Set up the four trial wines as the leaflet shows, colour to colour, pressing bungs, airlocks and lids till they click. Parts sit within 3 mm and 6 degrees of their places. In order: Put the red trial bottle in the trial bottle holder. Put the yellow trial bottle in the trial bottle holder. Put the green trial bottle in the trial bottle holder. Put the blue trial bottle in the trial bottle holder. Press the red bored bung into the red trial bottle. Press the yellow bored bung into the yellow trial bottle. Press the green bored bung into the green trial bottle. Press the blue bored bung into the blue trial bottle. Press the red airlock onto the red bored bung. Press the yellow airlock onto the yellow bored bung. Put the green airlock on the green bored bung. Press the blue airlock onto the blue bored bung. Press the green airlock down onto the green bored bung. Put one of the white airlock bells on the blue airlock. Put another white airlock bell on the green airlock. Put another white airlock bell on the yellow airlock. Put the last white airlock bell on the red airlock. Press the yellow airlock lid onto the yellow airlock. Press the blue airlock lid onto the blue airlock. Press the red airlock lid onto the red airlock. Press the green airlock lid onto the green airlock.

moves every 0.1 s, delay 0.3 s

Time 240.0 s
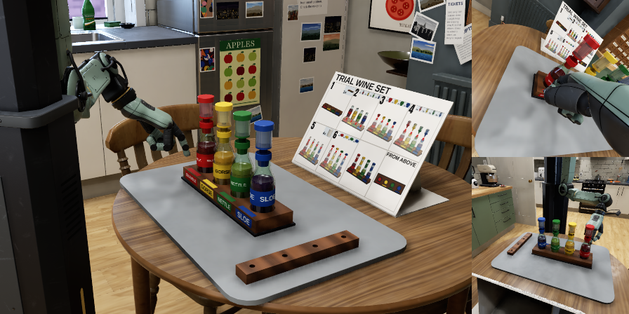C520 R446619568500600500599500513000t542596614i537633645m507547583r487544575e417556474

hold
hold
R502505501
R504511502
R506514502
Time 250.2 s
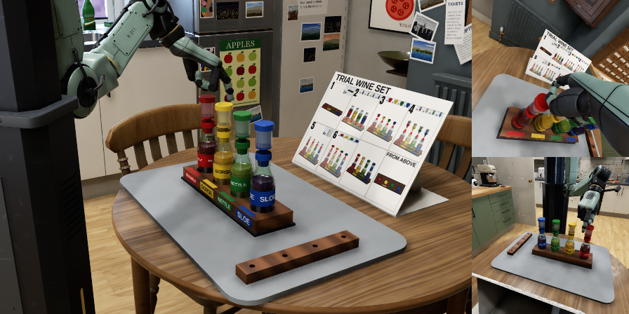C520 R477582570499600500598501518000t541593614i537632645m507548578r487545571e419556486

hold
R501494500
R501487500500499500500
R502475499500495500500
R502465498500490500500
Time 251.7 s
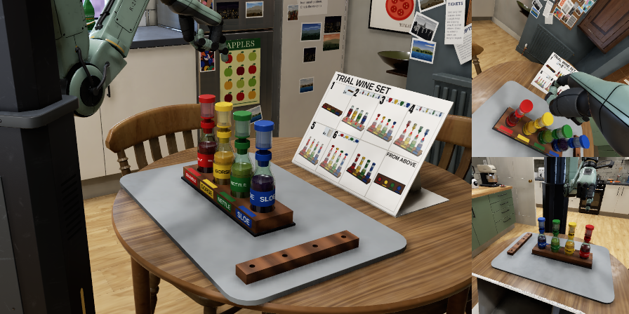C520 R476556563500600500588500547000t541593614i537632645m507548578r487545571e421556488

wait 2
Rt500498502
Rt498481519i497498502m500498513r500498506
Rt492450534i494496503m500513547r499499532
Rt487420534i492494504m499550568r498524564
Rt483414517i493495503m499576556r497565567
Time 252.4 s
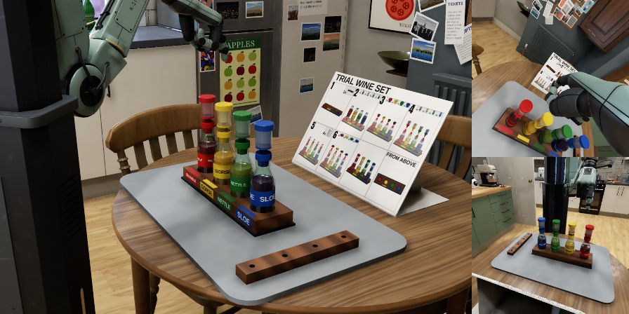C520 R476556563500600500588500547000t541589618i536632645m507547580r487545572e421556488

Rt485440502m499565526r498573542
Rt490469495r499552512
Rm500512499r500522499
Rr500514498
hold
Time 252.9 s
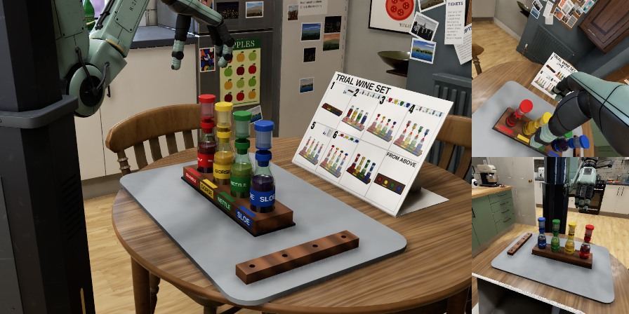C520 R476556563500600500588500547109t522494650i527624650m506619651r484607648e421556488

hold
hold
hold
hold
hold
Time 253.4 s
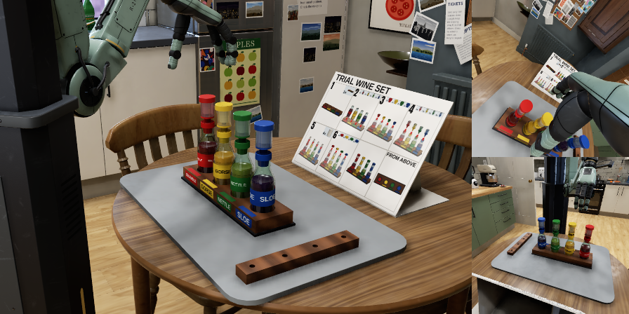C520 R476556563500600500588500547115t520487648i527623650m506625650r484626645e421556488

hold
hold
hold
hold
hold
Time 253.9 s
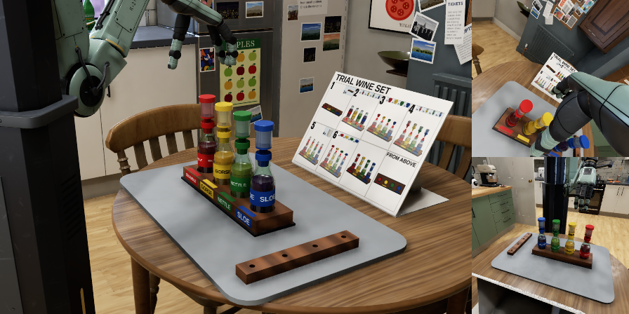C520 R476556563500600500588500547115t520487648i527623650m506625650r484626645e421556488

hold
hold
hold
hold
hold
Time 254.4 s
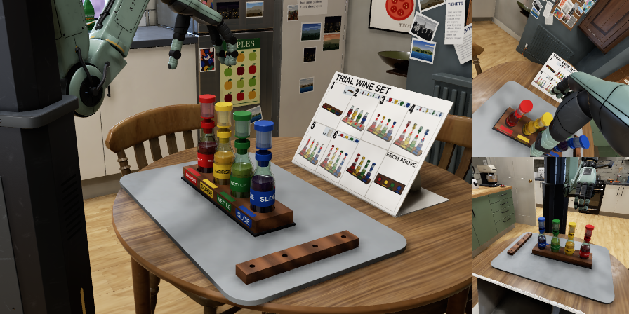C520 R476556563500600500588500547115t520487648i527623650m506625650r484626645e421556488

done
